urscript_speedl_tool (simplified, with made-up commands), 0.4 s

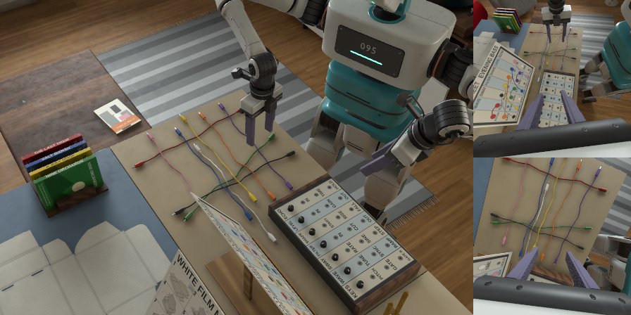R 70 1130 1103, 0 100 1, 69 0 72, 71. L 322 941 822, -38 87 31, 62 -2 79, 45. Base. Camera 1325, 0 75 67, 100 0 0

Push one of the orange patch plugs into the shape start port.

right: speedl(in_tool([-0.007, -0.026, 0.202, -0.01, -0.01, 0.54]), a=5)
right: rq_move(220)
left: speedl(in_tool([-0.007, -0.007, -0.006, -0.03, 0.04, 0.11]), a=5)
left: rq_move(165)
set_base([0.000, 0.000, 0.000])
